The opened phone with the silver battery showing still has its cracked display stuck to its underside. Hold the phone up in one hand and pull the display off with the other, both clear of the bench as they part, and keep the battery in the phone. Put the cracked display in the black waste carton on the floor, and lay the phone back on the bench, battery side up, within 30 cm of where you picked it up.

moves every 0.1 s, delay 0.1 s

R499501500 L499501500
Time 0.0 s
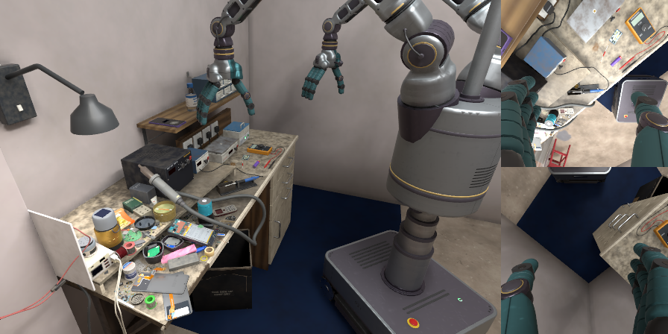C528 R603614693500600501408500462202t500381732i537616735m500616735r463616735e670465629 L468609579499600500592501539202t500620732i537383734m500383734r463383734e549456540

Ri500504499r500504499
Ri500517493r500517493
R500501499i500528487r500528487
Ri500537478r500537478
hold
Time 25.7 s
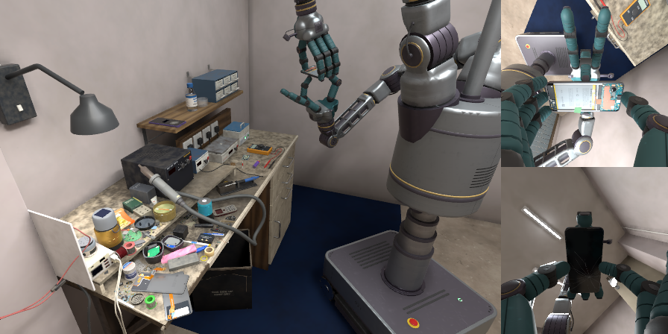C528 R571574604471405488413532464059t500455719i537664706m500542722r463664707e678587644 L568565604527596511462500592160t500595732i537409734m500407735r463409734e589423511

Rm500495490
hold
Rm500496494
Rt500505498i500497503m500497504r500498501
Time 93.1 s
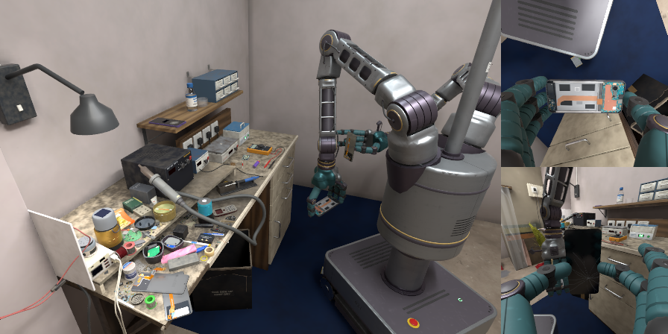C528 R635677637408500462462500592052t500459714i537625732m500539719r463624732e778587657 L591735579508600506423510437160t500597732i537410735m500409734r463412734e588542610

L513540487497482500500
L513540487497482499500e499547513
L514540487497481499500
L513540487496481499500
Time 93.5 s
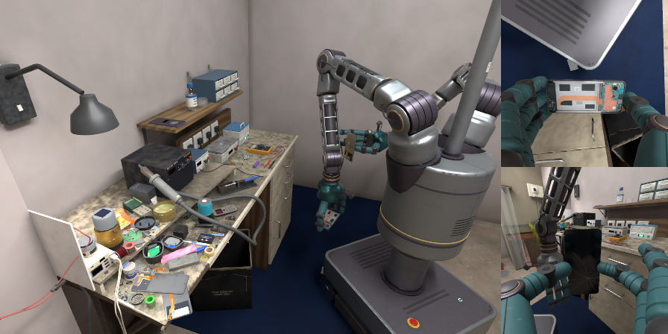C528 R635677637408500462462500592052t500459714i537625732m500539719r463624732e778587657 L596749574506600504440507420160t500597732i537410735m500409734r463412734e588562617

L513541487496481499500
L512542488496483499500
L510545490497485499500
L508545493498489499500e497548498
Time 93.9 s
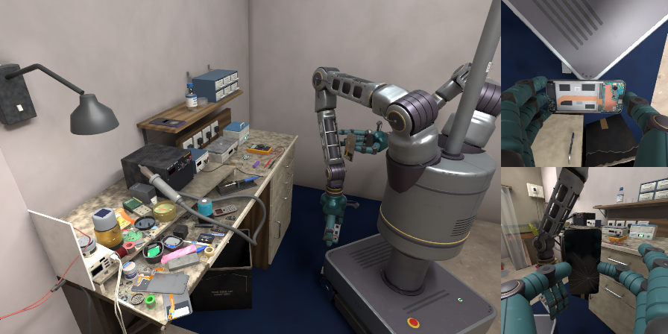C528 R635677637408500462462500592052t500459714i537625732m500539719r463624732e778587657 L602766569506600499465502406160t500597732i537410735m500409734r463412734e585581619

L504543495499494500500e500544498
L502541497500498500500e501541497
L500540499e501537496
L499539500e503536496
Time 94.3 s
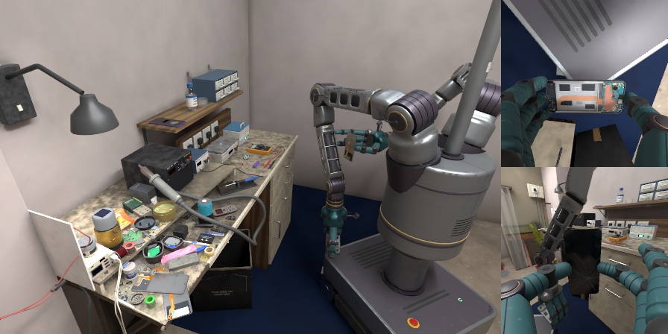C528 R635677637408500462462500592052t500459714i537625732m500539719r463624732e778587657 L604787566507600498476500403160t500597732i537410735m500409734r463412734e584600618

L499533501e503529496
L500524500e503522497
L500511500e503510499
Le503502501
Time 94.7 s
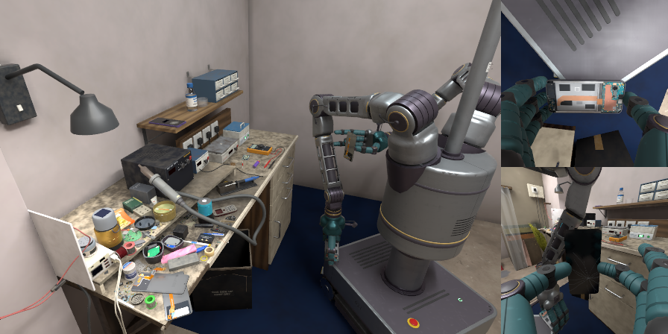C528 R635677637408500462462500592052t500459714i537625732m500539719r463624732e778587657 L604799566507600498476500403160t500597732i537410735m500409734r463412734e584612615

hold
hold
L496507500500499499500
L494512499500499498500
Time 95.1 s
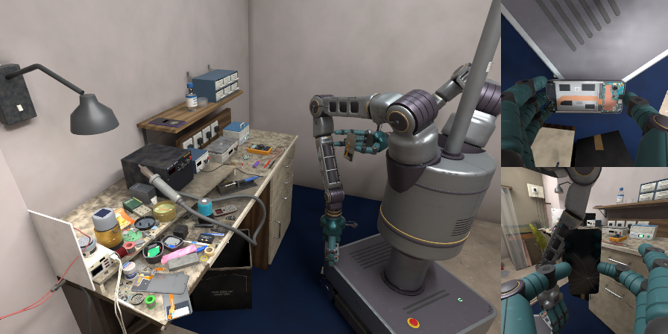C528 R635677637408500462462500592052t500459714i537625732m500539719r463624732e778587657 L604799566507600498476500403160t500597732i537410735m500409734r463412734e584613615

L494513498500500497500
L498509499500500498500
L499506501
L500505500
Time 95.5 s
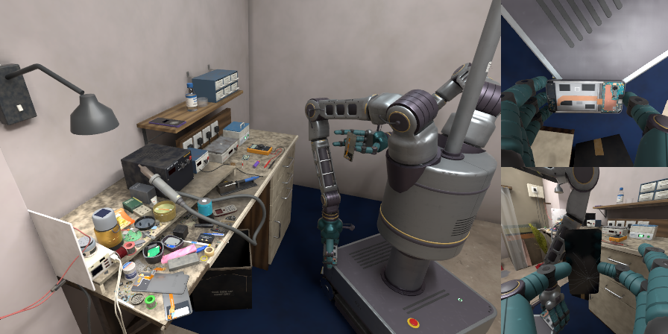C528 R635677637408500462462500592052t500459714i537625732m500539719r463624732e778587657 L603803566510599498476501403160t500597732i537410735m500409734r463412734e578616611

L499506500
L500506500
L500504500
hold
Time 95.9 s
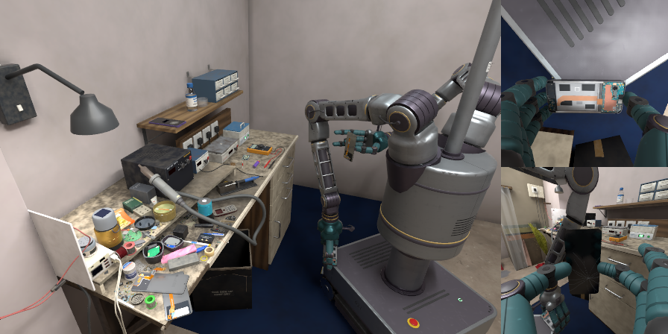C528 R635677637408500462462500592052t500459714i537625732m500539719r463624732e778587657 L603805566510600498477500403160t500597732i537410735m500409734r463412734e578618611

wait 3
Lt500485502i500508501m500508501r500506501
Lt500499500i500501500m500500501r500501500
Lt500501500i500499500m500499500r500499500
Lt500501500i500498500m500499500r500498500
Lt500501500i500498500m500498500r500498500
Lt500502500i500497500m500497500r500497500
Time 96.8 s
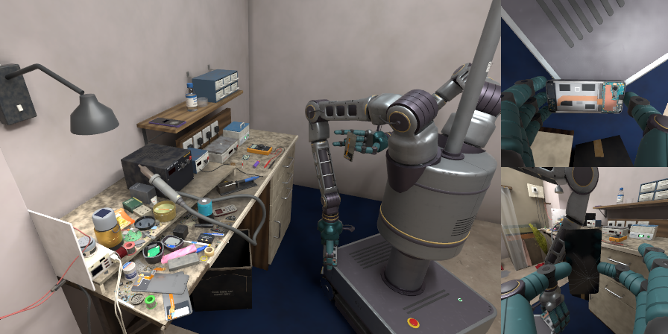C528 R635677637408500462462500592052t500459714i537625732m500539719r463624732e778587657 L603805566510600498477500403164t500599732i537408734m500407735r463411734e578618611

Lt500506500i500493500m500493500r500489500
Lt500505500i500494500m500495500r500491500
Lt500501500m500497500r500494500
hold
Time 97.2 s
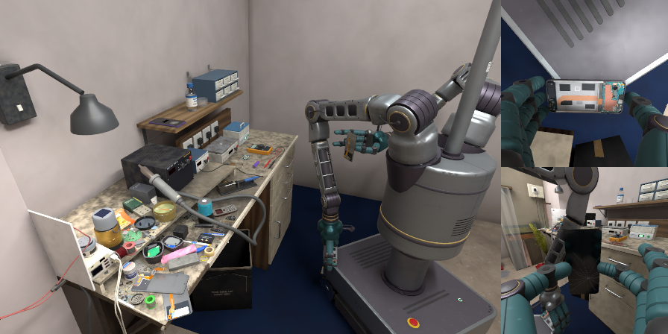C528 R635677637408500462462500592052t500459714i537625732m500539719r463624732e778587657 L603805566510600498477500403174t500604731i537402735m500401735r463402734e578618611

Lt500497500
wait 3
L500490500e505490506
L500477500t500497501i500502500m500503500r500503500
L499468501500503500500t500492501i500508500m500508500r500509500
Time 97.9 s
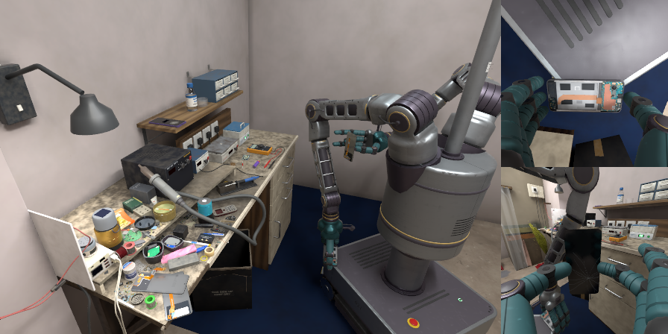C528 R635677637408500462462500592052t500459714i537625732m500539719r463624732e778587657 L603802566510600498476501403172t500601731i537401735m500401735r463401734e579617611

L497466502500507500500t500488500i500512500m500512500r500512500
L495466504500512500500t500490500i500512500m500512500r500513500
L494467505501517501500t500493500i500512500m500512500r500513500
L493469506501519501500t500495500i500512500m500512500r500513500
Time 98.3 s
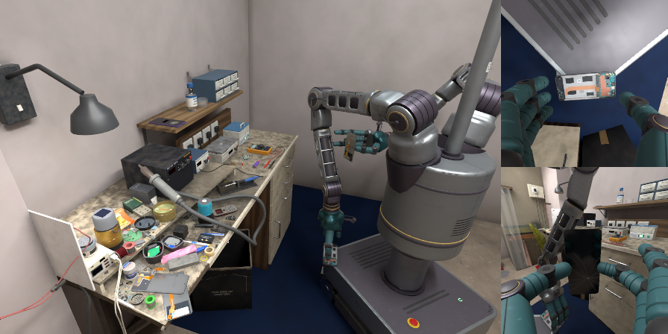C528 R635677637408499462462500592052t500459714i537625732m500539719r463624732e778587657 L602789566509600498468501405151t500592732i537412735m500412734r463412734e581604616

L493469506501520501500t500495500i500512500m500512500r500513500e529468516
L493468506500520501500t500493500i500512500m500512500r500513500e532468515
Re502500499 L494468506501520502500t500491500i500512500m500512500r500513500e531468513
L493469506501519502500t500489500i500512500m500512500r500512500e529468511
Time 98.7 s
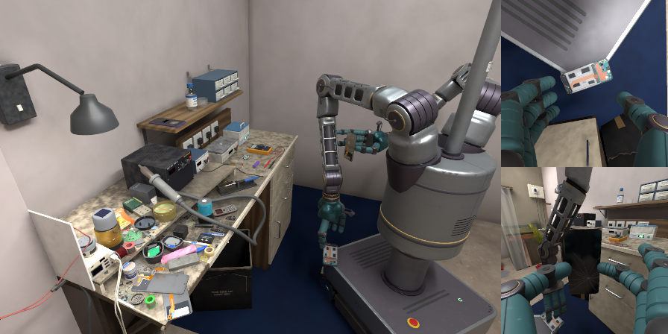C528 R635677637408499461461500592052t500459714i537625732m500539719r463624732e778587657 L599774569507600498440502420130t500586732i537428735m500428734r463430734e591591621

L492468506501519502500t500489500i500512500m500512500r500512500
L493469506501520501500t500489500i500512500m500512500r500512500
L493468506501520502500t500489500i500512500m500512500r500512500
L493468506501520502500t500489500i500512500m500512500r500512500
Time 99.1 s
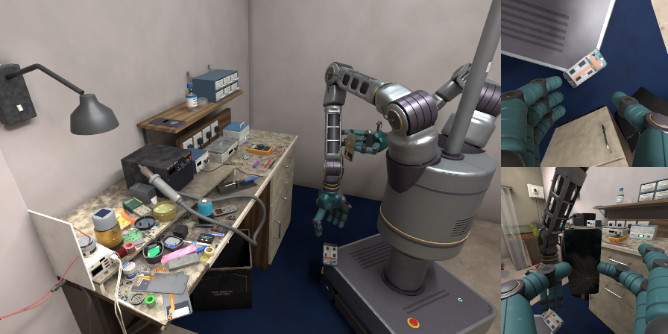C528 R635677637408499462462500592052t500459714i537625732m500539719r463624732e778587657 L597760571504600498420502441103t500574732i537442735m500442734r463444734e601578625

L493468507501519502500t500488500i500512500m500512500r500512500
L493468506500519501500t500488500i500512500m500512500r500512500e529468501
L493467507500519501500t500488500i500512500m500512500r500512500e528467499
L493467508501520501500t500488500i500512500m500512500r500512500e525465497
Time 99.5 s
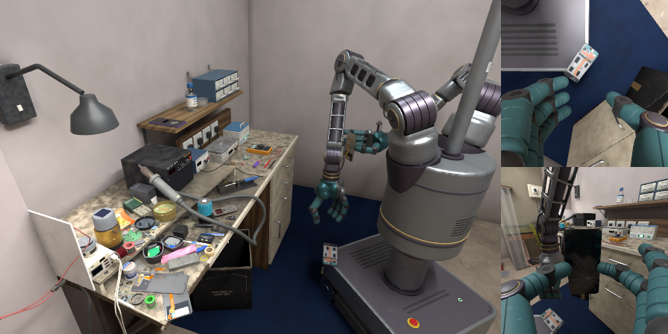C528 R635677637408499461461500592052t500459714i537625732m500539719r463624732e778587657 L594746574502600498406502465076t500561732i537456735m500456734r463458734e612565625

L493466509501520501500t500488500i500512500m500512500r500510500
L493465509501520501500t500488500i500505500m500505500r500505500
L493464511501520501500t500488500i500505500m500505500r500504500
L493464511500520501500t500488500r500502500
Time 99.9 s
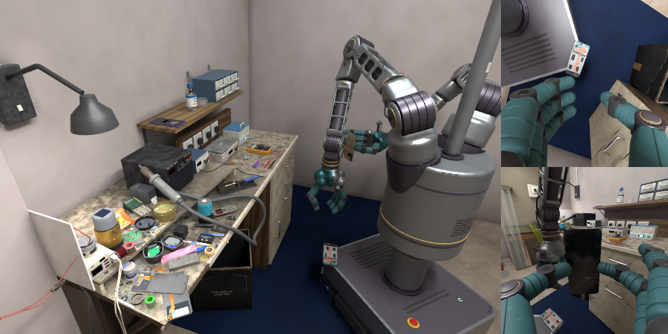C528 R635677637408499462462500592052t500459714i537625732m500539719r463624732e778587657 L592733577501600500401501490053t500549732i537468735m500468734r463468734e619550623

L493464512500519501500t500487500e515456483
L493463512500519500500t500497499i500502500m500502500r500502500e512454480
L494463513500520500500t500492498i500506499m500506499r500505499e507452475
L493463514500520500500t500496500i500501500m500501500r500500501e501449469
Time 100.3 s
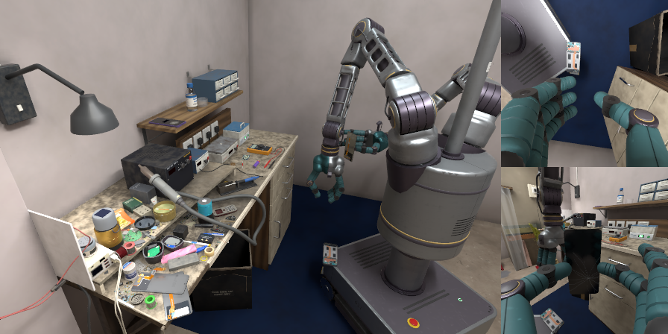C528 R635677637408499461461500592052t500459714i537625732m500539719r463624732e778587657 L589716582500600500402500521038t500536732i537470735m500470734r463471734e624532616

L493462514500520500500t500494499i500502499m500502499r500501499
L494461514500519500500t500501501i500497500m500497500r500497500
L493461514500519500500t500500501r500498500e499453460
L493462514500520500500m500498501e511461466
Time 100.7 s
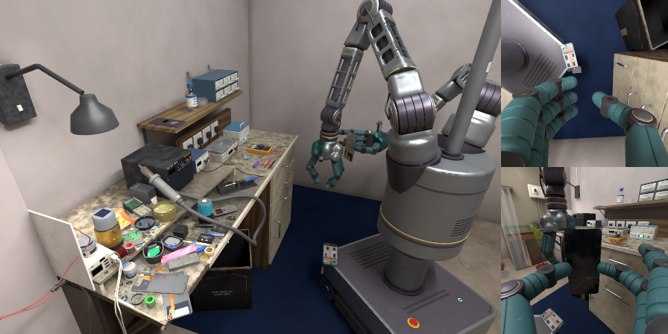C528 R635677637408499461461500592052t500459714i537625732m500539719r463624732e778587657 L587699587500600500412500548032t500532731i537472734m500472734r463472734e623511602

L493463514500520500500e524470473
L494464514500520500500
L494464514499519500500
L496465514499519501500
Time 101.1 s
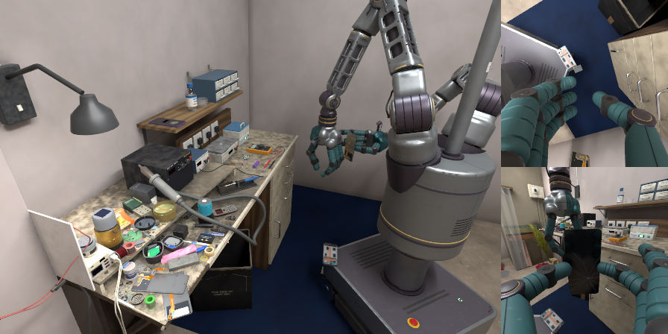C528 R635677637408499461461500592052t500459714i537625732m500539719r463624732e778588657 L585685592500600501427500569034t500533732i537470734m500470735r463470734e629497589

L498467514499520501500
L501469514500520500500
L502471515500520500500
L504473515499519500500
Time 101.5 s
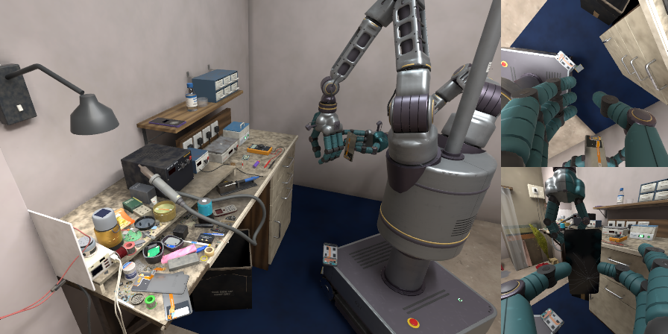C528 R635677637408499461461500592052t500459714i537625732m500539719r463625732e778587657 L585669598500600501452499588034t500533732i537470734m500470735r463470734e642491580

L506474516499520500500
L508475516500520500500
L510476516500520500500
L512478516500520500500
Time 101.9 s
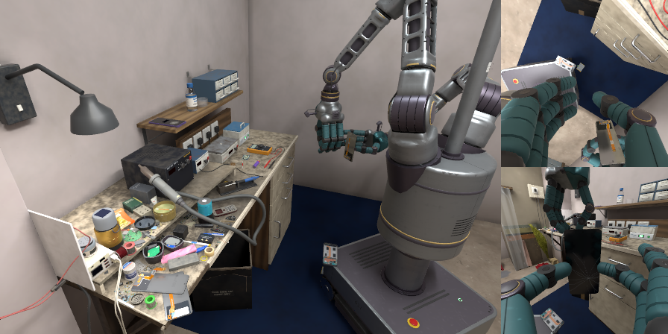C528 R635677637408499461461500592052t500459714i537625732m500539719r463624732e778587657 L589658604500600501479499598034t500533732i537470734m500470735r463470734e649486572

L514479517499520500500
L513480516500520500500
L513479517500520499500
L513479516500520499500
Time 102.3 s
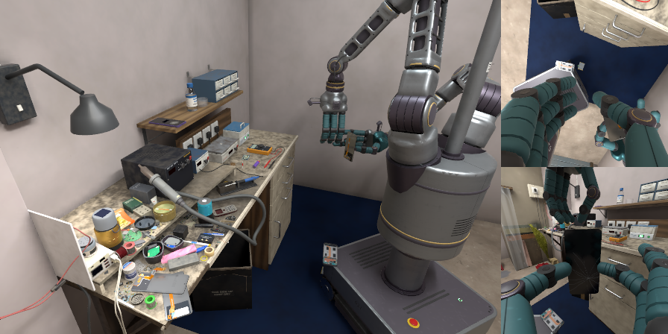C528 R635677637408499461461500592052t500459714i537625732m500539719r463625732e778587657 L594648611499600500507500600034t500533732i537470734m500470735r463470734e655482564

R499501500 L514479516500520499500
L515480517500520500500
L516483517500520500500
L519486517500520499500
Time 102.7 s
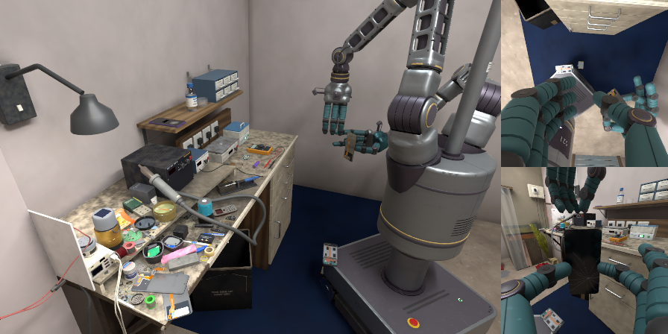C528 R635677637408499461461500592052t500459714i537625732m500539719r463624732e778587657 L601639617499600501535500594034t500533732i537470734m500470735r463470734e657479557

L521490516500520499500
L522494517500520499500
L525498516500519499500
L527503517500519499500
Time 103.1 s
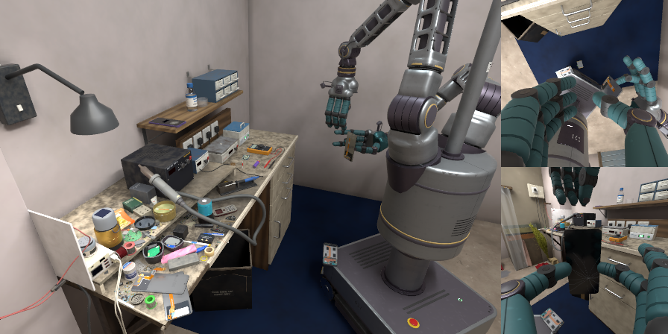C528 R635677637408500462462500592052t500459714i537625732m500539719r463624732e778587657 L610635623499600500560501580034t500533732i537470734m500470735r463470734e658478553

L529506516501520499500
L531509516501520499500
L532509516501519499500
L532511516501519499500
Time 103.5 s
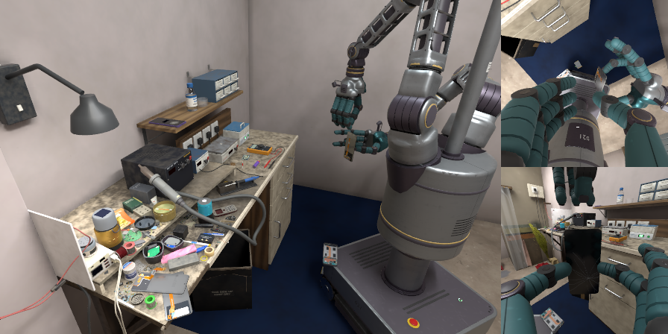C528 R635677637408500462462500592052t500459714i537625732m500539719r463624732e778587657 L621637629499600500578501562034t500533732i537470734m500470735r463470734e659478554

L529512515501517499500
L517508510501511498500
L506503504
hold
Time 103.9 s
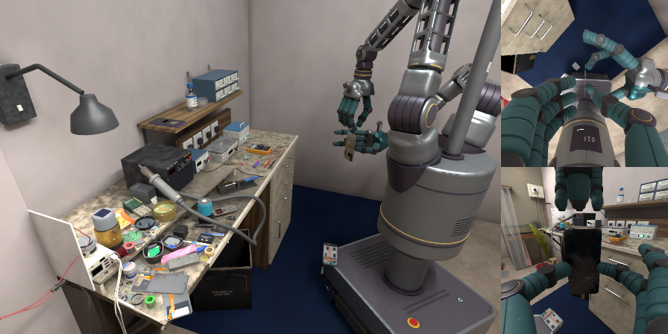C528 R635677637408500462462500592052t500459714i537625732m500539719r463624732e778587657 L633641635498600500591502542034t500533732i537470734m500470735r463470734e662480557

hold
hold
hold
L498501501
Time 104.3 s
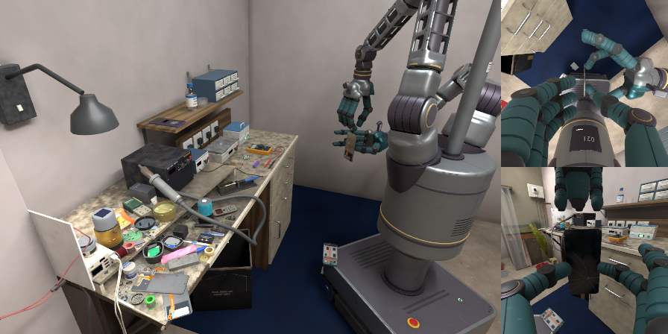C528 R635677637408500462462500592052t500459714i537625732m500539719r463624732e778587657 L633641635500600500591500542034t500533732i537470734m500470735r463470734e660480557

hold
L498501501
hold
hold
L500512501
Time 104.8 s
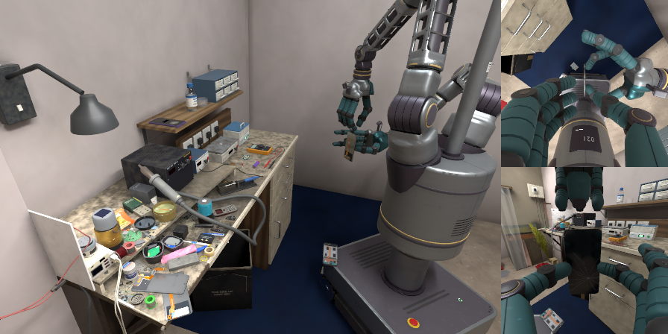C528 R635677637408500462462500592052t500459714i537625732m500539719r463624732e778587657 L633641635500600501591500542034t500533732i537470734m500470735r463470734e660480557

L500521501500501500500
L500519501
hold
hold
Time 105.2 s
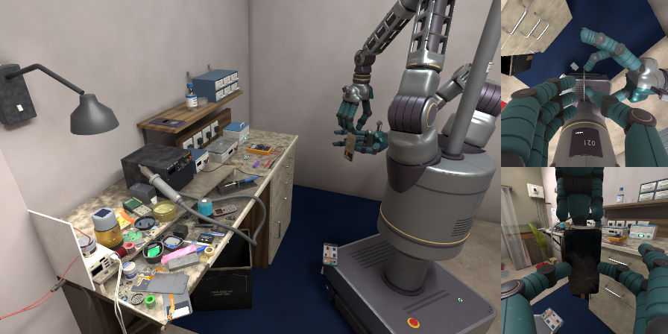C528 R635677637408500462462500592052t500459714i537625732m500539719r463624732e778587657 L633646635500600500591500542034t500533732i537470734m500470735r463470734e660482561

hold
L497508502t500496500i500502500m500503500r500502500
L496515503t500494500i500504500m500505500r500505500
L496518503m500505500
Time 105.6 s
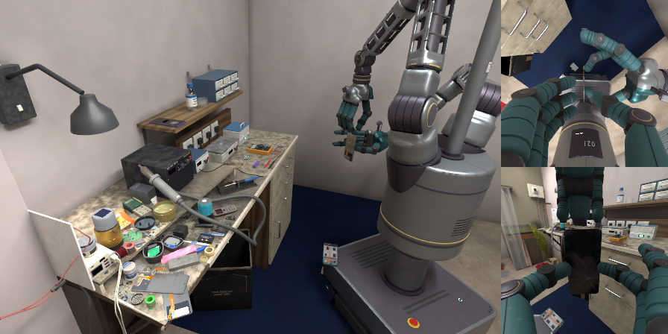C528 R635677637408500462462500592052t500459714i537625732m500539719r463624732e778587657 L633647635500600501591500542033t500532732i537470734m500471735r463470734e660482562

L497517502t500495500i500504500m500505500r500505500
L498516501i500504500m500503500
L499517500t500496499i500501500r500501500
L499516500t500499500i500501500r500501500
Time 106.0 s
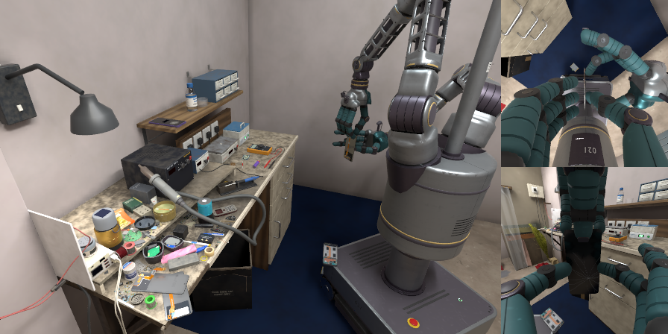C528 R635677637408500462462500592052t500459714i537625732m500539719r463624732e778587657 L632654636500600500591500542021t500526732i537475734m500477735r463476734e659485568

L499514500i500501500
L499509500t500501500
hold
hold
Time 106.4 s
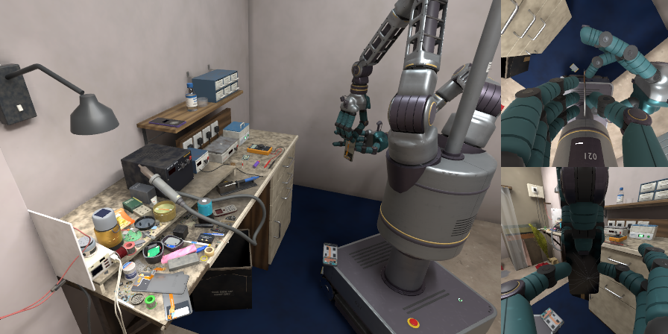C528 R635677637408500462462500592052t500459714i537625732m500539719r463624732e778587657 L632660636500600500591500542019t500525732i537476734m500477735r463477734e659487571

hold
hold
Lt500497500i500502500m500503500r500502500
Lt500495500i500504500m500505500r500504500
Lm500505500r500504500
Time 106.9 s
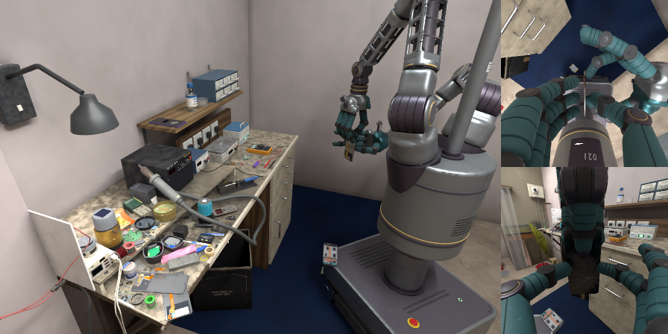C528 R635677637408500462462500592052t500459714i537625732m500539719r463624732e778587657 L632659636500600501591500542018t500525732i537478734m500478735r463478734e659487571

Lt500495500i500504500m500505500r500504500
Lt500495500i500504500m500505500r500504500
Lt500495500i500504500m500505500r500504500
Lt500495500i500504500m500505500r500505500
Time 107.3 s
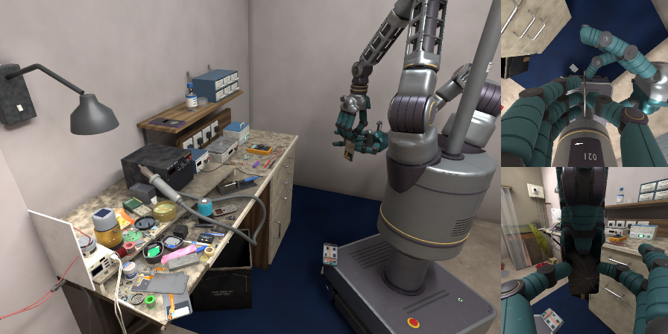C528 R635677637408500462462500592052t500459714i537625732m500539719r463624732e778587657 L632659636500600501591500542008t500519732i537482734m500484735r463482734e659487571

Lt500495500i500504500m500506500r500505500
Lt500501500i500504500r500505500
L498501500t500501500i500504500m500501499r500505500
Li500504500m500500499
Lt500496499i500500499m500503499r500501500
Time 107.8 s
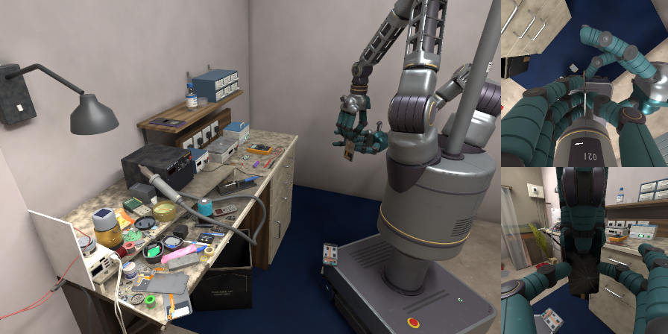C528 R635677637408500462462500592052t500459714i537625732m500539719r463624732e778587657 L632659636500600501591500542000t500517732i537487734m500489735r463488735e659487571

Lt500488495i500503498m500507498r500503498
Lt500482492i500506497m500511496r500507496
Lt500480491i500508497m500511496r500509496
hold
Lt500482492
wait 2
Rt500503500i500503498m500495499r500504498
Rt500500507i500518490m500500506r500519490
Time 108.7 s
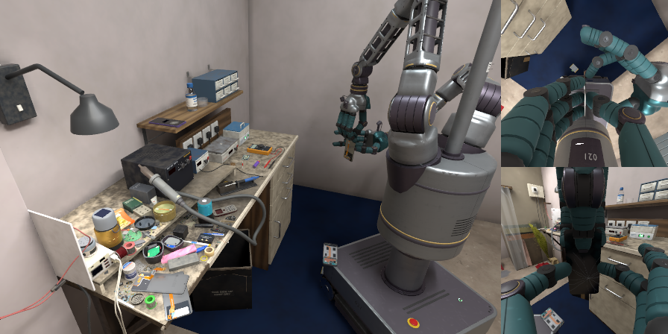C528 R635677637408500462462500592052t500459714i537625732m500539719r463624732e778587657 L632660636500600501591500542000t500515731i537489733m500490735r463490734e659487571

Rt500494514i500527484m500508513r500522488
Rt500491516i500529482m500505511r500528483
Rt500490513i500524483m500510510r500521485
Rt500492508i500515488m500505504r500517486 Lm500512495
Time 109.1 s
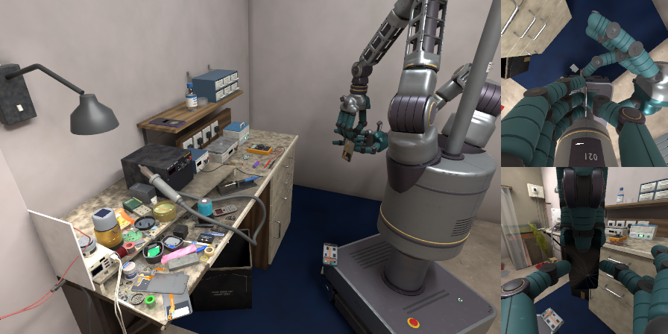C528 R635677637408500462462500592063t500454726i537650718m500545731r463647720e778587657 L632660636500600500591500542000t500515732i537490733m500490735r463489734e659487571

Rr500507493
Rt500466500i500501499m500497500r500507494
Rt500502498i500503497m500500501 L499501500
Rm500501500
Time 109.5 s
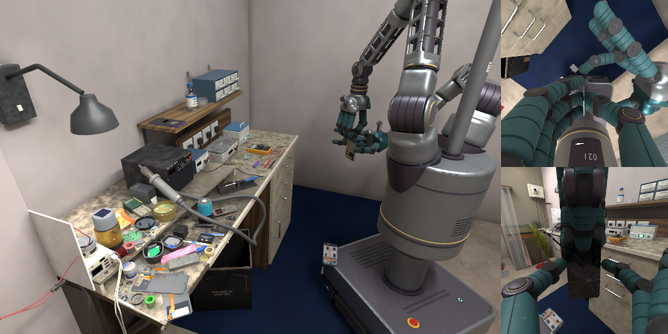C528 R635677637408500462462500592080t500442734i537661710m500550735r463657713e778587657 L632660636500600501591500542000t500514731i537489733m500490735r463490734e659487571

Rm500501500r500504496
hold
hold
Rr500504496
